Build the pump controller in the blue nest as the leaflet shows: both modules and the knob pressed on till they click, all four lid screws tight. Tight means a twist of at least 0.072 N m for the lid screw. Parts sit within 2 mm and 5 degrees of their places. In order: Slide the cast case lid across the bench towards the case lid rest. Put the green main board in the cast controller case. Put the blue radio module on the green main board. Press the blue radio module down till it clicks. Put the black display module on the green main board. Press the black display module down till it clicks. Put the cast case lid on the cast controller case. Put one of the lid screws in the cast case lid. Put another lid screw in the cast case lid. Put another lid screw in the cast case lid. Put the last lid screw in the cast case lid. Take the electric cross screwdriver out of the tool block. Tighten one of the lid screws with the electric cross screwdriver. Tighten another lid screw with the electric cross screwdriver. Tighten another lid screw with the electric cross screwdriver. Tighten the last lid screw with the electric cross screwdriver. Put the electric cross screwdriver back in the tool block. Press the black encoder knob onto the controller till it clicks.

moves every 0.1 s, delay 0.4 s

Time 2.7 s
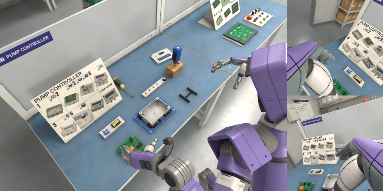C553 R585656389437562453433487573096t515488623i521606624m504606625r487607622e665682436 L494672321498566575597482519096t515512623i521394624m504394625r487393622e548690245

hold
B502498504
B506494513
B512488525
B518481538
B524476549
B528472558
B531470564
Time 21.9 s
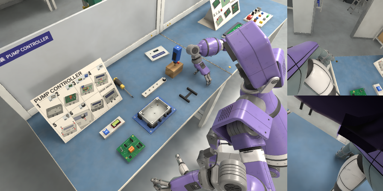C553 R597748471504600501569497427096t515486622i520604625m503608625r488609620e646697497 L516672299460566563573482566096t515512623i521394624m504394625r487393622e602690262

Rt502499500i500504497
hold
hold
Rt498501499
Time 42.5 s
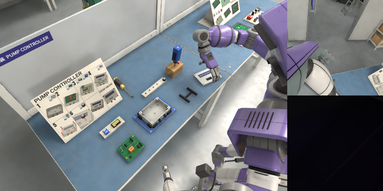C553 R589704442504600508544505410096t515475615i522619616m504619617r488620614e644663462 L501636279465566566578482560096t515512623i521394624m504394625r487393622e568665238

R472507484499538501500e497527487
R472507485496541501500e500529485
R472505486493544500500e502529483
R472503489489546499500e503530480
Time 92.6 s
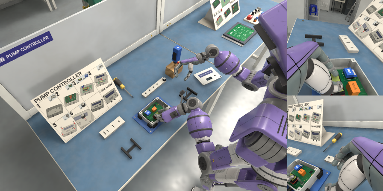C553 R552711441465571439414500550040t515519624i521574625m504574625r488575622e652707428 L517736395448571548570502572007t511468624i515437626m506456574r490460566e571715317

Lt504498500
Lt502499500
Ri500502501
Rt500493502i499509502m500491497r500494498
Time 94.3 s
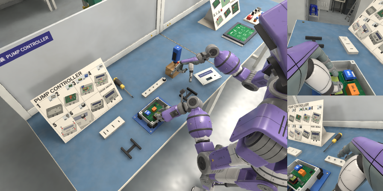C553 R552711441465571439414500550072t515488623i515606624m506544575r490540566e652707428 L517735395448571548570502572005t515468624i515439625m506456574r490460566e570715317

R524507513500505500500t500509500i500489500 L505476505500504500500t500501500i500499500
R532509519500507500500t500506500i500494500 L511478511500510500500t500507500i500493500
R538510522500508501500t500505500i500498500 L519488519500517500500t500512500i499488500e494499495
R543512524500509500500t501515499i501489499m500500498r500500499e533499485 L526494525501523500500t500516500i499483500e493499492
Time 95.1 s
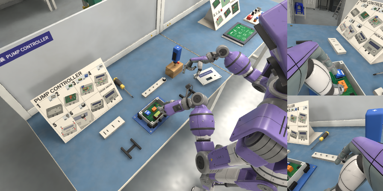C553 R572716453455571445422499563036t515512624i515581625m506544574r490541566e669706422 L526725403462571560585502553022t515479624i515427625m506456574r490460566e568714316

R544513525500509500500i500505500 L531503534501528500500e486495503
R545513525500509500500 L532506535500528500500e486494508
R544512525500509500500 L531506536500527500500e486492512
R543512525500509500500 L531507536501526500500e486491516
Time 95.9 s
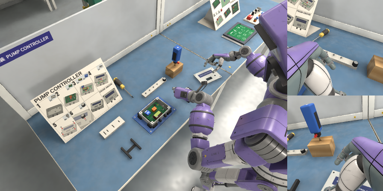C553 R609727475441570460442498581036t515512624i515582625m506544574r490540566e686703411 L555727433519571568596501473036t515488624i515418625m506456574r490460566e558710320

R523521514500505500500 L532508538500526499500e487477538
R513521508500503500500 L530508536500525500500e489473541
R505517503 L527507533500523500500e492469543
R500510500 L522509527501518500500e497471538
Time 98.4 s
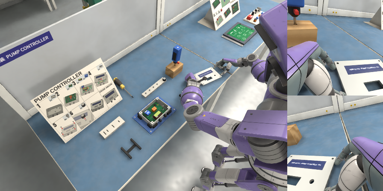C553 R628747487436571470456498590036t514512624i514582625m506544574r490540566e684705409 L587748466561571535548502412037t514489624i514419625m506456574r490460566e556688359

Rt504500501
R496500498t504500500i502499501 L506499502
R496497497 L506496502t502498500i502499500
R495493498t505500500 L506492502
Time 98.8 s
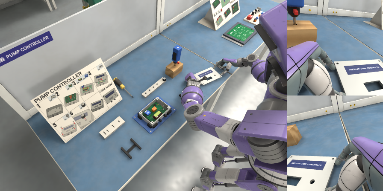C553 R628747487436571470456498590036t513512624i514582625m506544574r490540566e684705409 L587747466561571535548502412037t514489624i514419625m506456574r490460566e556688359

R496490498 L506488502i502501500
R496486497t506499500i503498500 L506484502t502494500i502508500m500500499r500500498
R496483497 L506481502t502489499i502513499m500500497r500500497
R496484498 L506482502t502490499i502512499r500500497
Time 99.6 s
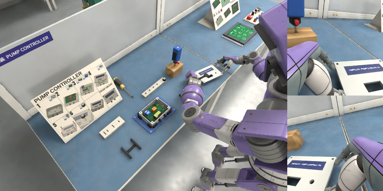C553 R627739487436571470456498590037t514511624i515581625m506544574r490540566e687704408 L587740466560572535549502413026t513480624i513422625m506456572r490460564e554689357

Lt502505501i502499501m500500499r500499500
R495499497t504501500i502500500 L506497501t502505501i502499501m500500501r500500501
R492496495t504501500i502500500 L503493498m500500502r500500502
R487491492 L499488494501501499500i502499500m500500503r500500502e489497494
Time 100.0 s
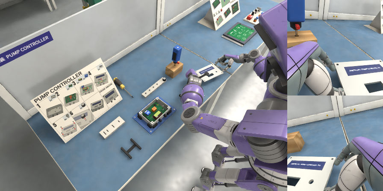C553 R627738487436571470456498590036t516511624i515581626m506544574r490540566e687703408 L587739466560572535549502413027t513481623i513422625m506456568r490459560e553689357

R481484487500498501500 L493482489501500499500t502503500r500500502e483496488
R475480483500497501500 L488478485501499499500m500500502
R468479478500496501500 L481475479501499499500r500500502
R463480475499496501500t504501500 L476478474501499499500m500500501
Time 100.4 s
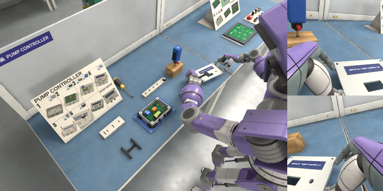C553 R626736486436571470456498590036t515512624i515582626m506544574r490540566e688703407 L585737465560572535549502413030t513484624i513420625m506456570r490459562e551688355

R459486472499496501500 L472484472501499500500t503503501
R456494470500495501500 L469492470501498500500m500500501e475494467
R456498470500495501500i501499500 L469496469501498499500
R456499469500495502500t504500500 L469497469501498499500
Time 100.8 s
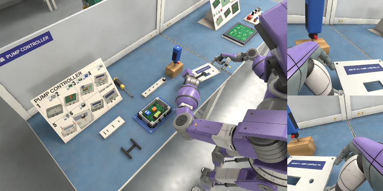C553 R615728478437571468453498588036t515512625i515582626m506544574r490540566e688704405 L575728456559572538552502415031t512484624i513419625m506456572r490459564e540688344

R456499469499496502500e480512493 L469498470501498500500
R456499470499496501500e477513494 L469498470501498500500
R456499470500496501500e477512495 L469498470501499500500
R456500469500495501500i502499500e476511494 L468498469501498500500
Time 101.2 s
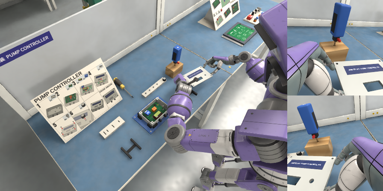C553 R597726466438571466448497586036t515512624i515582625m506544574r490540566e683707403 L559726442556572541557503418032t512485624i513420625m506456573r490459564e531685329

R456499469499495501500 L468498470501498499500
R456499469499496501500 L468498470501498499500
R457499469500496501500 L469499470501498500500
R457499469500496502500e479505502 L469498471502498500500e491478475
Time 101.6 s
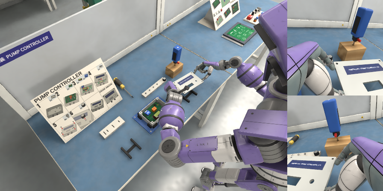C553 R580727454440570462444496583036t514512624i515582625m506544574r490540566e674712400 L543726428553573544561503421032t512485624i513419625m506456573r490459564e525681314

R457499470500496502500e480503505 L469498471502498500500e490474478
R457499469499495501500e479503508 L469498471501498500500
R455498468499495501500t505501501e478502511 L468498470500498500500e494476482
R456499468500496501500t506501500e476501511 L468498471501498500500e501490479
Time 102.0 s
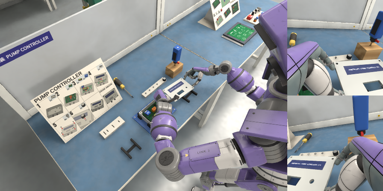C553 R563726442441570460440495580036t514512624i515582625m506544574r490540566e664715399 L527726414551572547565504424032t512485624i513419625m506456573r490459564e520673301

R457499469500496501500i503498501e475500510 L470499472501498500500
R458499470500496501500e474499511 L471500473501498500500
R464500473499496502500e476498509 L475500477501498500500
R470502477e480498507 L481502482501499500500
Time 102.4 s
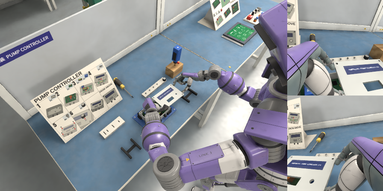C553 R545727430443570457436495576036t514512625i515582625m506544574r490540566e655716403 L512726400548572550568505427032t512485624i513419625m506456573r490459564e519664291

R479505483499498501500e487498507 L489506490
R490508490e495499506 L498509498
R495507494t505500501 L504507502
hold
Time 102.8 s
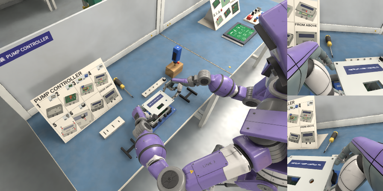C553 R531727420444569454433494574036t515512624i515582626m506544574r490540566e645715407 L498726388545573552572506431033t512485624i513419625m506456573r490459564e523667283

hold
R497502495500498500500t505501500i502499500 L506503503501501499500
R498505494 L507507502
R498507495 L506509503501501499500
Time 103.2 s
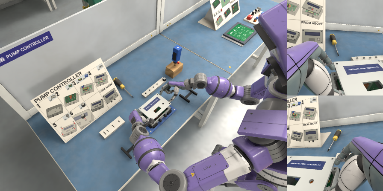C553 R529730419444569454432494573036t515511625i515581626m506544574r490540566e644715409 L496729387545573552572506431033t512485624i513419625m506456573r490459564e524670283

R498508495i501499500 L506509504
R497509495t504501500 L506509504
R497508496 L505508504
hold
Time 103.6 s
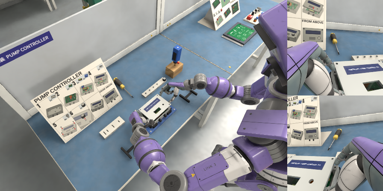C553 R529732418445570454432494573036t516511625i515582625m506544574r490540566e645715409 L497732386545572553572506431033t512485624i513419625m506456573r490459564e524672283

R498501496 L506501504
hold
Ri502499501
L505500504
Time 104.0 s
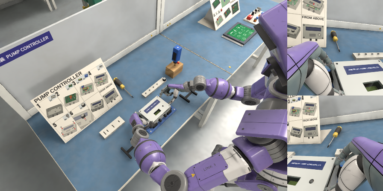C553 R529735418445570454431494572036t515511624i515582625m506544574r490540566e645715408 L497735386545572553572506431033t512485624i513419625m506456573r490459564e525674284

R497500496 L505501504
R497501496 L505502504
R497502496 L505503504
R497503496 L506503504
R498503496 L506503504
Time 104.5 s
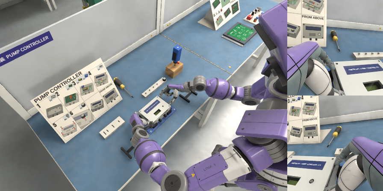C553 R529736418445570454431494573036t515512624i515582626m506544574r490540566e645715408 L497735386545572553572506431033t512485624i513419625m506456573r490459564e525674284

R498504496 L506504504
Rt504501500i502500500
L506503505501501499500
Ri502499499
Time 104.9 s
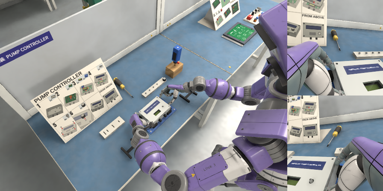C553 R529737418445570454431494572036t515512624i515582626m506544574r490540566e645715408 L497736386545572553572506431033t513485624i513419625m506456573r490459564e526675284

Rt502501500
hold
R499502497i501499500 L505503503
R500502498t501501500 L503503501
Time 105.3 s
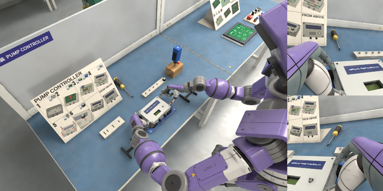C553 R529737418445570453431494572036t517512624i516582626m506544574r490540566e645715409 L497737386545572553572505431033t514485624i513419625m506456573r490459564e526676284

R501502500i500498500 L502502500
R503501502t500500501 L500502499i501500500
R503499503i499500501 L499500498t500502500
R503496503t499499501 L499497498t500503500i500499500m500500502r500501502
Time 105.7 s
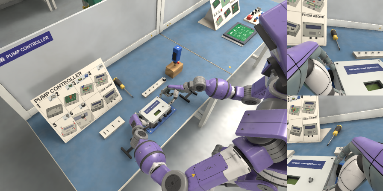C553 R529737418446570453431494572035t517513624i516582625m506544574r490540566e646715409 L496737386546571553572505431032t515485624i514419625m506456573r490459564e526676284

R502490502t498499500i499501500 L499490499
R501485501 L499484499
R500484500 L499484499
R500487500 L500487500
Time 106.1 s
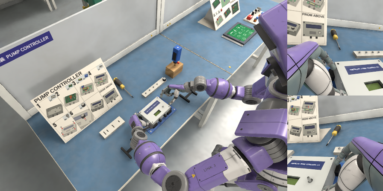C553 R530737419445569453431494572035t517512625i516582626m506544574r490540566e647715410 L496737385546571553572506430034t515487625i515419625m506457573r490459565e527677284

R500493500 L501493500
hold
L500500500
hold
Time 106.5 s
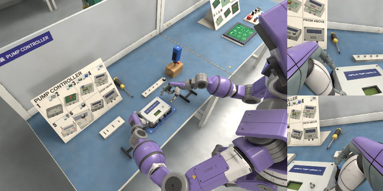C553 R531731419445569453431494572036t515512625i515582625m506544574r490540566e646715410 L496730385546571553572506431036t515488625i515419625m506456574r490460566e525673282

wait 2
Ri500501501
Rt500495500i500507501
Rt500486500i500515500
Rt500480499i500519498
Rt500482498i500516497
Rt500489498i500509498
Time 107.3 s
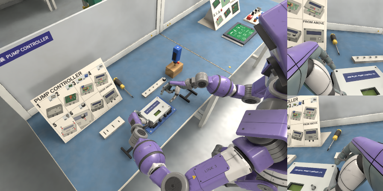C553 R531730419445569453431494572038t515511625i515584626m506544574r490540566e646715410 L496730385546571553572506431036t515488625i515419625m506456574r490460566e525672282

hold
hold
hold
hold
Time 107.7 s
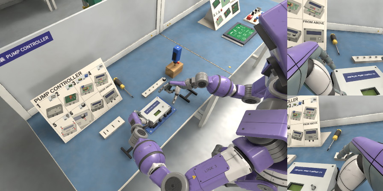C553 R531730419445569453431494572070t515489623i515605624m506544574r490540566e646715410 L496730385546571553572506431036t515488625i515419625m506456574r490460566e525672282

R496500502502498498500t500510502i500495502 L496498496t500494500i500506500
R492500504504496497500t500516502i500489502 L492496490499500499500t500489500i500511500
R487499507507494495500t500515499i500489501 L487495484499501498500t500488500i500512500
R483500509510492493500t500510495i500488498 L483493479499501498500t500497500i500504500e500493494
R478500513513489491500t500508489i500489491 L481492478498501498500t501490498i501510498m500500499r500500499
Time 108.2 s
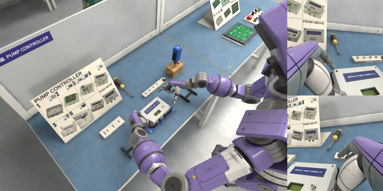C553 R530730420447571453430494571070t515490624i515605624m506544574r490540566e645714411 L495729384546571553572506431034t515487625i515420625m506456574r490460566e525672281

R474501515515487490500t501510484i501487484 L482492479498501498500t500499500i500501500m500500499r500499500
R471501516516485489500t501510487i501489485 L487495484499501498500t500497500i500502500m500500501r500499500
R470500516517485488500t501512492i501490491 L491496489t500488497i501511497m500500499r500500499
R470500516518485488500t501510497i501490497 L495498494500500499500t499499500i499500500m500500501r500501500
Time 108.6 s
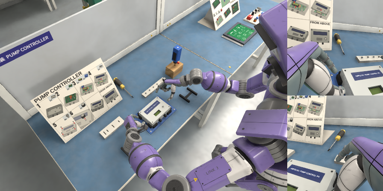C553 R523730424459581459421492561043t515508620i515587622m506544574r490540566e635710420 L489726376548571551571502430018t515477624i516431625m506457574r490460566e525669279

R470501515517485488500t501511499i501489500 Lt500492498i500506499m500500499r500500499
R471503515517486489500t501508500i501495500 Lt500506502i499494502m500500501r500500501
R474506513516487490500i501495500 Lt500504501
R481514510512490492500t500499500i501498499
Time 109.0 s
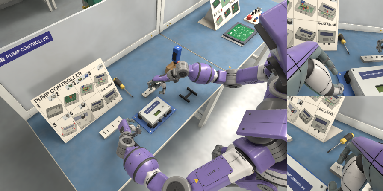C553 R511732431483595475408494540022t517522607i517573608m506544574r490540566e616698429 L485725370550570550571500429005t515468623i516439623m506457574r490460565e525669278

R487520507508493495500t500501498i502489496m500500498r500500498
R493520504505497497500t500499500i500498500m500499500r500500499
R497515502t500503499i500498500
R500508500t500501501i499504502m500500501r500500501
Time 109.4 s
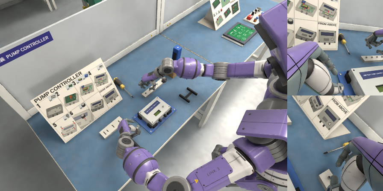C553 R501735438501600495402502520010t518529607i518565608m506544574r490540566e598686428 L485725370550570550571500429012t515472624i515434625m506457574r490460566e525669278

hold
hold
hold
R500504501
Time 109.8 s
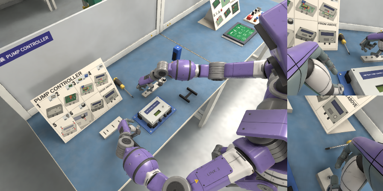C553 R499742439504600499402504518007t518530606i518562607m506543574r490540565e594684425 L485725371550570550571500429013t515473624i515433625m506457574r490460566e525669278

R500507502
R500509501
R500508501
R501507500
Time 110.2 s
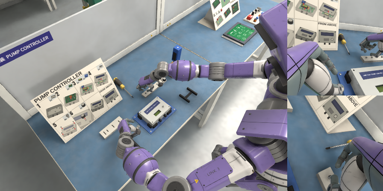C553 R499742439504600499402504518008t518530607i518564608m506543574r490540566e594684425 L485725370550570550571500429013t515473624i515433625m506457574r490460566e525669278

R500505500
R500505500
R500504500
hold
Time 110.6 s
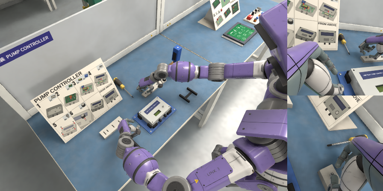C553 R499746439504600499402504518008t518530607i518564608m506543574r490540566e594684424 L485725371550570550571500429013t515473624i515433625m506457574r490460566e525669278

hold
Rt500503500i500497500
Rt500505500i500495500
hold
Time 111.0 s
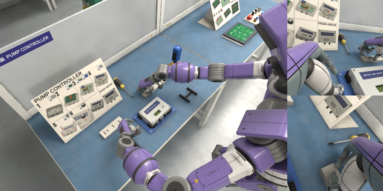C553 R499747439504600499402504518008t518530607i518564608m506543574r490540566e593684423 L485725371550570550571500429013t515473624i515433625m506457574r490460566e525669278

Ri501495500
Ri501495500
Rt500501500i501495500
Rt500502500i500495500
Rt500501500i499500500
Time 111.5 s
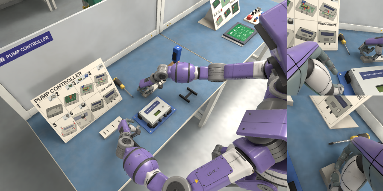C553 R499747439504600499402504518001t518535607i518559608m506543574r490540566e593684423 L485725371550570550571500429013t515473624i515433625m506457574r490460566e525669278

Rt500501498i500498498m500500499r500500499
Rt501502498m500500497r500500497
Rt501503498i501496498
Rt500502499i500497499m500500497r500500497
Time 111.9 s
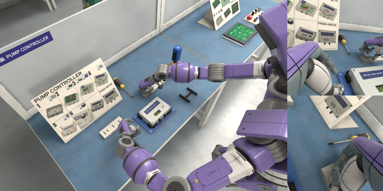C553 R499747439503600499402504518000t517536607i519555608m506543574r490540566e593684423 L485725370550570550571500429013t515473624i515433625m506457574r490460566e525669278

Rm500500497r500500497
Rm500500497r500501498
Rt500503499
hold
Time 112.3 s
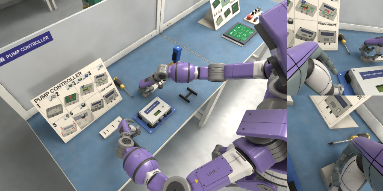C553 R499747439504600499402504518000t518535606i519554608m506544571r490540563e593684423 L485725371550570550571500429013t515473624i515433625m506457574r490460566e525669278

hold
R500498500
R500496500
R500495501
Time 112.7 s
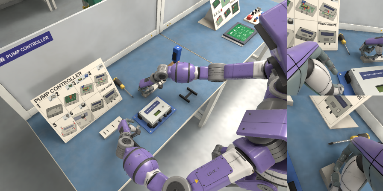C553 R499747439504600499402504518000t517535606i519554608m506544568r490541561e593684423 L485725371550570550571500429013t515473624i515433625m506457574r490460566e525669278

R500494501
R500491500
R500488500
R500482500
